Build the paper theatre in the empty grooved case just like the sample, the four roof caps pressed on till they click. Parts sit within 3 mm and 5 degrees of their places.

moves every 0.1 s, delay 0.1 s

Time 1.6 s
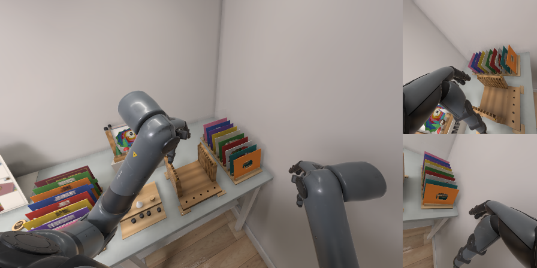C540 R580615323500600500530500596096t517487622i529606624m506607625r482607621e573622230 L481592346499600500471500404096t517513622i529394623m506393625r482393621e430614288 E517541

hold
Lm500502500
Lm500519499r501511501
Lm500544486r504542495
Li500501500m500556464r505563468
Lm500543457r504553450
Lm500520468r501526456
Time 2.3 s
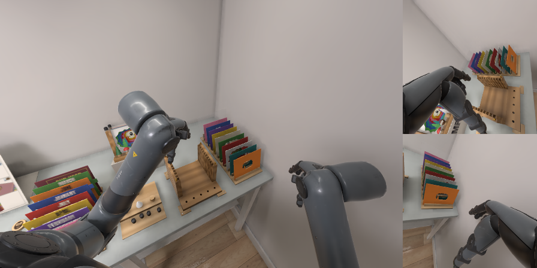C540 R580615323500600500530500596096t517487622i529606624m506607625r482607621e573622230 L481592346499600500471500404076t517513622i529395624m506446601r487448604e430614288 E517541

hold
Lm500502494r500501493
Lm500500495r500499495
hold
Rr501490501 Lr500499497
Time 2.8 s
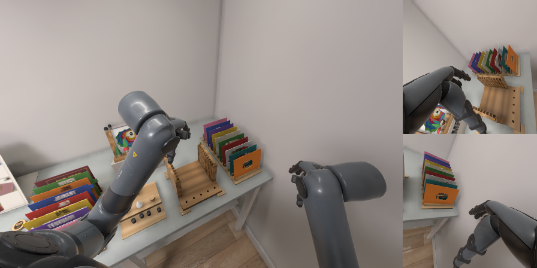C540 R580615323500600500530500596096t517487622i529606624m506607625r482607621e573622230 L481592346499600500471500404071t517513622i529395624m506457576r487460569e430614288 E517541

Rr504458495
Rr505437468
Rr504447448
Rr501475453
hold
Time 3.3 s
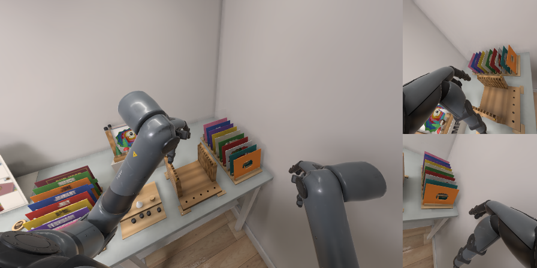C540 R580615323500600500530500596096t517487622i529606624m506607625r487541582e573622230 L481592346499600500471500404071t517513622i529395624m506456575r487460567e430614288 E517541

hold
Rr500500497
R500498500 L500498500
R500492500e500492500 L500492500e500492500
R500484500e500483499 L500484500e500484499
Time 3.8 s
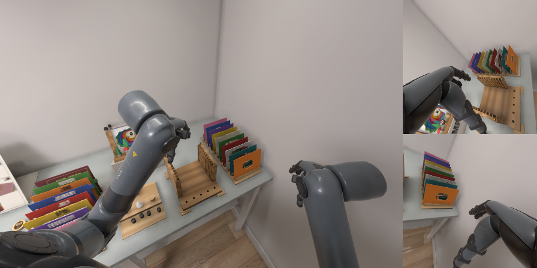C540 R580615323500600500530500596096t517487622i529606624m506607625r487540567e573622230 L481591346499600500471500404071t517513622i529395624m506456575r487460567e430614288 E517541

R500477500e500478500 L500478500e500478500
R500474499e500478503 L500473499e501476504
R500475500e500479503 L500474499e500477504
R500477500e501479502 L500477500e498477502
R500479500e501479500 L500480500e499479500
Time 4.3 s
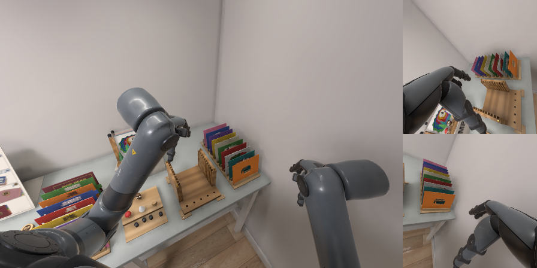C540 R580614323500600500530500596096t517487622i529606624m506607625r487540567e573623231 L481590346500600500471500404071t517513622i529395624m506456575r487460567e430614290 E517541

R500480500e500479500 L500480500e501480499
R500479500e500479500 L500480500e500480499
R500479500e500479500 L500479500e500479499
R500481500e500479498 L499481500e501481497
R500487500e499481495 L499487500e499483493
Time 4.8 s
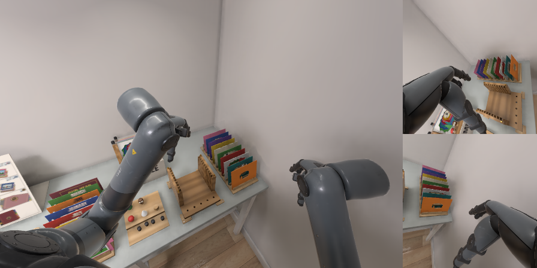C540 R580614323500600500530500596096t517487622i529606624m506607625r487540567e573623231 L481590346499600500471500404071t517513622i529395624m506456575r487460567e430614290 E517541

L500494500
hold
hold
hold
hold
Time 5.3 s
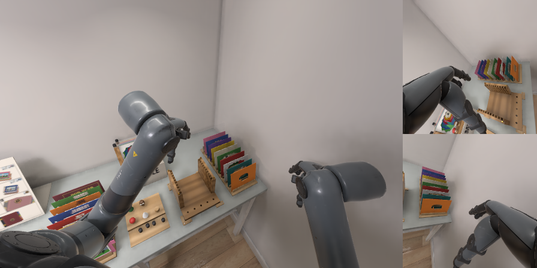C540 R580616323500600500530500596096t517487622i529606623m506607625r487540567e573622230 L481592346499600500471500404071t517513622i529395624m506456575r487460567e430614288 E517541

R495505493499500500500t500503501i500498501m500497500 L499508497499502500500t500497501i499508502
R490511486498500501500t500508502i499492501m500492500 L497517493498504501500t500492502i499513502
R485518478496500502500t500512502i499489501m500488500 L495528490497506501500t500488502i499516501e497512470
R481524472495500502500t500510501i499488500m500488500 L494535488497508501500t500490501i499511500e501515461
R477529467494500502500t500511500i499489500m500488500 L493543486496509502500t500489500i499510500e495513456
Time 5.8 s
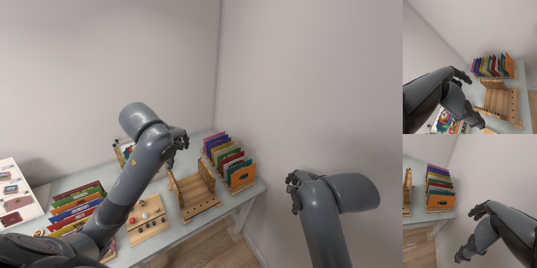C540 R575622316499600495530505595084t517497624i528596625m506597625r487540567e571623224 L479601343498600497464496407054t517503624i528410625m506456575r487460567e429617281 E517541

R476531465494500502500t500510500i499488500m500488500 L493547485496510502500t500490500i499511500
R477530467494500502500t500510500i499488500m500488500 L493548484495511502500t500490500i499511500
R479527471495500502500t500511500i499488500m500488500 L492547484495511502500t500490500i499511500
R484520478496500501500t500510500i499488500m500488500 L493544487496509502500t500491500i499511500
R489514485497500501500t500509500i499488500m500488500 L495539488497508502500t500492500i500506500
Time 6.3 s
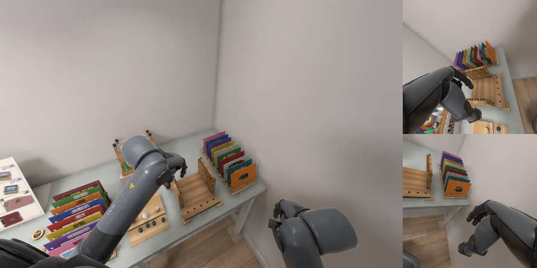C540 R563637299496599485529515594050t517512624i526578625m506579625r487540567e564622203 L475626335493599489447487416031t517489624i526426625m506456575r487460567e422620259 E517541

R495507493t500509500i499488500m500488500 L497529491497507501500t500492500i500505500
R499503498t500510500i499489500m500488500 L497520494498504501500t500491500
Rt500511500i499494500m500495500 L498510497499502501500t500498499i500506498
Ri500499500m500498500 L499503499t501486497i499517495m500500498r500500498
R500499500t501510497i500494498m500494498r500500499 Lt500497500i500499500m500500501r500499500
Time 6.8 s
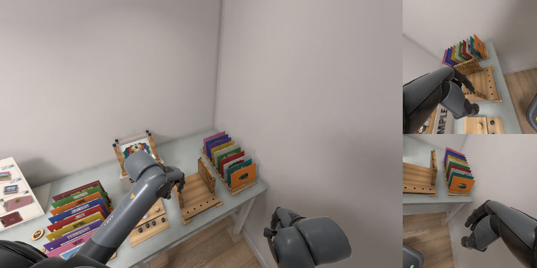C540 R561640296495599484529517594020t517526624i525563625m506564625r487540567e563621198 L473638331489598486440482422017t517479624i525435624m506456575r487460567e418618250 E517541

Rt500502500i500499500m500498500r500501500 Lt500490498i499505499m500500499r500500499
Rt500505499i500498499m500498499 Lt499503501i501490502m500500501r500500501
R500500500t501514496i500494498m500495498r500500498
Rt500501500i500499500m500499500r500499500 B499500497
Rt500507498i500496499m500496499r500500499 B497500489
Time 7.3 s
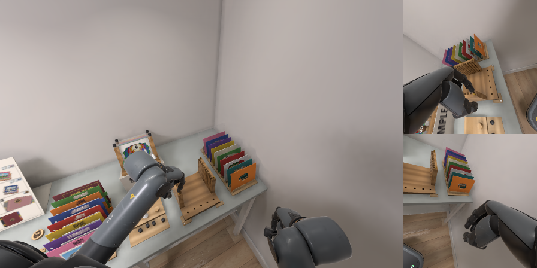C540 R561640296495599484529517594003t518538621i524557623m506558623r487541565e563621198 L473638331489598486440482422013t517474623i525433624m506456575r487460566e418618250 E517541

Rt499493503i500505502m500504502r500500502 B494500476
Rt499495502r500500501 L501499499 B491500462
R501499498 B488501451
B486501442
L501500499 B484501434
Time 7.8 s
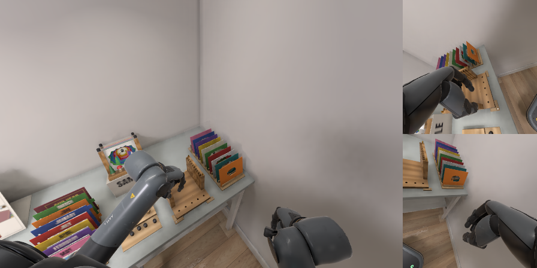C540 R561640296495599484529517594012t517533624i525561625m506561625r487540567e563621200 L474637331489598486440482422015t516475623i525432624m506456575r487460567e417618249 E517541

R500500499 B482501429
L500500500 B481501424
B481502422
R500500499500501500500 B481502422
B481501426
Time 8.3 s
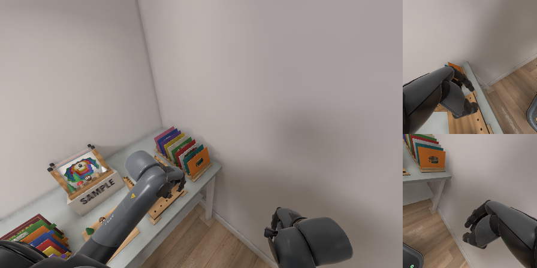C540 R561640296495599484529517594012t517533624i525562625m506562625r487540567e564621201 L474637331489598486440482422015t516475623i525432624m506456575r487460567e417618249 E517541

B482501430
B484501436
B486501444
R500500501 B488501455
B491501465
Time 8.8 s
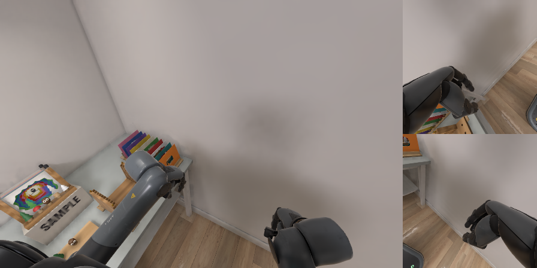C540 R561640296495599484530517594012t517533624i525562625m506562625r487540567e563621200 L474637331489598486440482422015t516475623i525432624m506456575r487460567e418618250 E517541

R499500502 B494501477
R499500502500499500500 L499500501 B498500490
L498500501 B506500499
B520500501
B535500500
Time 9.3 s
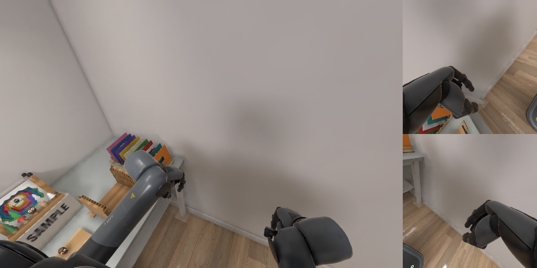C540 R561640296495599484529517594012t517532624i525562625m506562625r487540567e563621198 L474637331489599486440483422015t517475623i525432624m506456575r487460567e418618251 E517541

B547500497
B555500497
B556500497
B551500498
L499499497 B541500499
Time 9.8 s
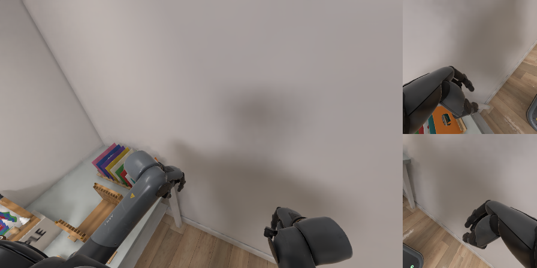C541 R560640295495598483529517594012t517532624i525562625m506562625r487540567e561621194 L473638330489598486440482422015t517475623i525432624m506456575r487460567e416618246 E517541

B527500500
B512500500
B503500504
B500500511
B501500520
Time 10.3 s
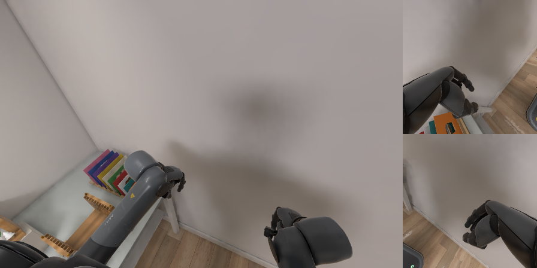C540 R561640296495598484529517594012t517532624i525562625m506562625r487540567e563621198 L473637331489598486440482422015t517475623i525432624m506456575r487460567e418618251 E517541

B502500527
R499501503 B503500534
B504500540
L499500499 B504500546
B505500552
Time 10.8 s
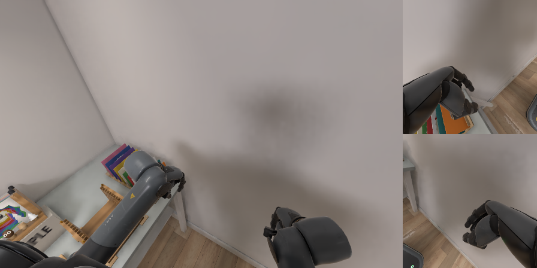C540 R560640296495599484529517594012t517532624i525562625m506562625r487540567e562621196 L473638331489598486440482422015t517475623i525432624m506456575r487460567e418618251 E517541

B505500557
R500500501 B506500563
B507501567
L499500500 B507501571
B507501574
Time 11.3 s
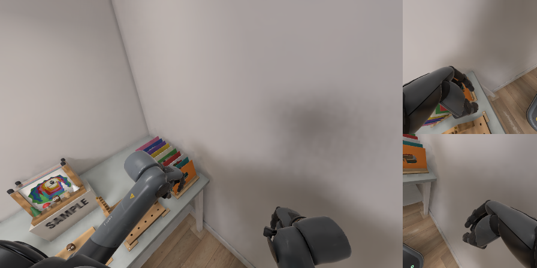C540 R560640296495599484529517594012t517532624i525562625m506562625r487540567e562621196 L473638331489598486440482422015t517475623i525432624m506456575r487460567e418618252 E517541

B507501578
B508501581
B508501584
L500500501 B508501584
B508501585
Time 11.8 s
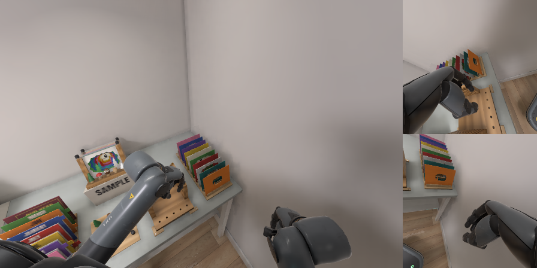C540 R560640296495599484529517594012t517532624i525562625m506562625r487540567e562621196 L473638331489598486440482422015t517475623i525432624m506456575r487460567e418618252 E517541

R499499500 B508501586
B508501584
B508501583
B508501581
B508501579
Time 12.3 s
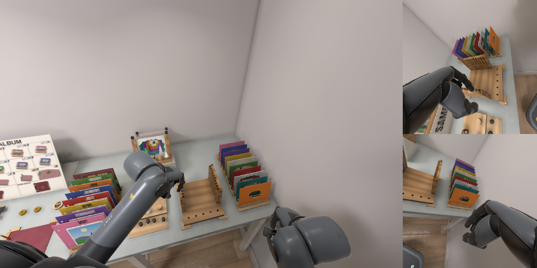C540 R560640296495599484529517594012t517532624i525562625m506562625r487540567e562621196 L473637331489598486440482422015t517475623i525432624m506456575r487460567e418618252 E517541

B507501576
B507501572
R500500499 B506501568
B506501564
B505501559
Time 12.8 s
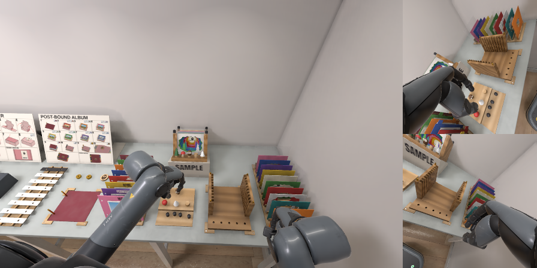C540 R560640296495598484529517594012t517532624i525562625m506562625r487540567e562621197 L473638331489598486440482422015t517475623i525432624m506456575r487460567e418618252 E517541

B505501552
B504501547
L501500500 B504501540
B503501534
R501500499 B502501527
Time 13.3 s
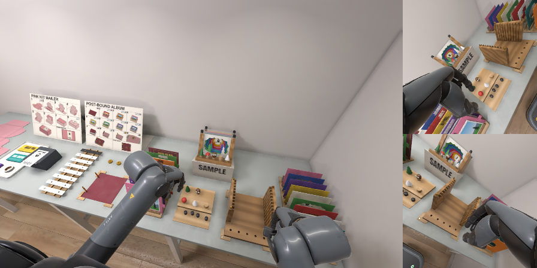C540 R560640296495599484529517594012t517532624i525562625m506562625r487540567e562621197 L473638331489598486440482422015t517475623i525432624m506456575r487460567e418618251 E517541

B502501520
B501501513
L501500500
hold
hold
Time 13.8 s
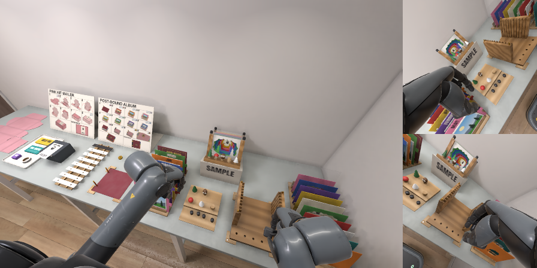C540 R560640296495599484529517594012t517532624i525562625m506562625r487540567e563621198 L473638331489598486440482422015t517475623i525432624m506456575r487460567e418618250 E517541

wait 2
B500500500 E499501
E484509
E456523
E427539
E412547
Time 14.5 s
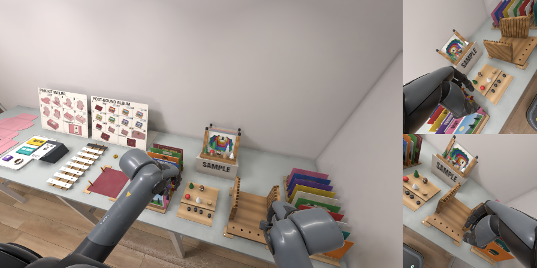C542 R556639300496599483523517596012t517532624i525562625m506562625r487540567e565620203 L467637329490598485445482418015t517475623i525432624m506456575r487460567e417617246 E514543

E417544
E444530
hold
hold
hold
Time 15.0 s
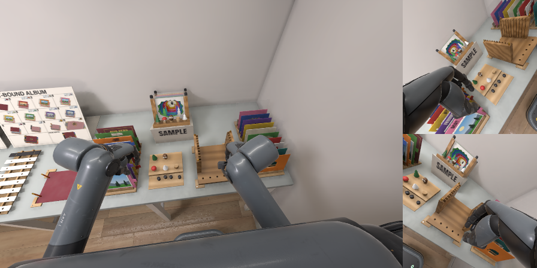C554 R528636319502599483487517598012t517532624i525562625m506562625r487540567e571617231 L435634314496598483478482404015t517475623i525432624m506456575r487460567e418614218 E493555

hold
hold
hold
R508500503501500500500 L502502501502502501500
R517501507502500500500 L504504503504505503500
R528502512503500500500 L506507505507507505500
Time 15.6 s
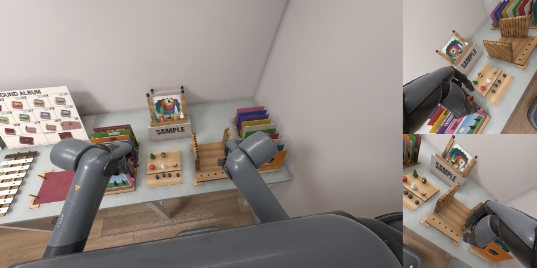C554 R530636320502599484486516598012t517532624i525562625m506562625r487540567e572617232 L434634314495599485478484404015t517475623i525432624m506456575r487460567e418614216 E492555

R536503516504500501500 L508510508510509506500
R543503518505500501500 L511515510511511507500
R546504520506500501500 L513518512512512507500
R548504521506500500500 L514521514512512507500
R547505521506500500500 L515523515512512508500
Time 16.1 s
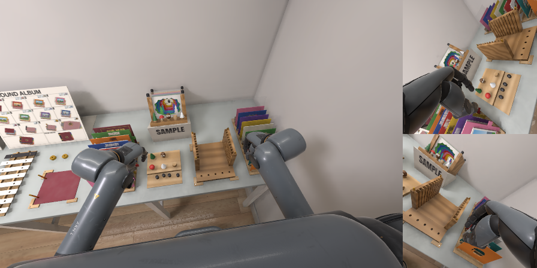C554 R551638330501600492486508599012t517532624i525562625m506562625r487540567e579614229 L439642320482598505460498408015t517475623i525432624m506456575r487460567e416612212 E492555

R545509520505500500500 L516524515512512508500
R542515517504500500500 L515524514512512507500
R537520515503500500500 L515525514513512507500
R530522512502500500500 L514525513513512507500
R521519509 L513525512512512507500
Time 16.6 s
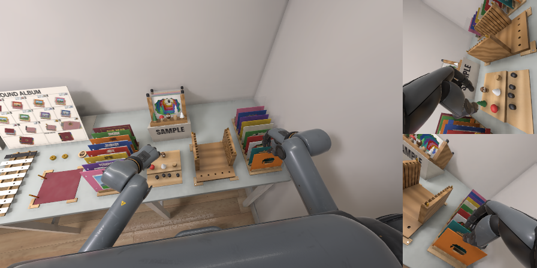C554 R573645340500600499485501599012t517532624i525562625m506562625r487540567e586611229 L447654329472591532440510420015t517475623i525432624m506456575r487460567e417612212 E492555

R514514505 L511523510512512507500
R507508502 L508520507512511507500
L506518504510510506500
R500500500 L504517502507507504500
L502515501504504502500
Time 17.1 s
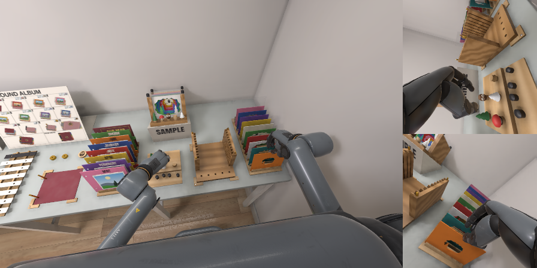C554 R578650342500600500485500599012t517532624i525562625m506562625r487540567e587611229 L452665334470578554424515437015t517475623i525432624m506456575r487460567e419613212 E492555

L500510500
hold
hold
L500500500
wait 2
L501505502500500501500
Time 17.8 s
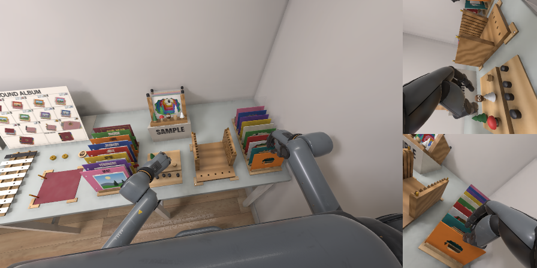C554 R578650342500600500485500599012t517532624i525562625m506562625r487540567e587611230 L452669334471577557423516439015t517475623i525432624m506456575r487460567e421614212 E492555

L502511503500501502500
L501514502
L501515501
L500516501
L500516500
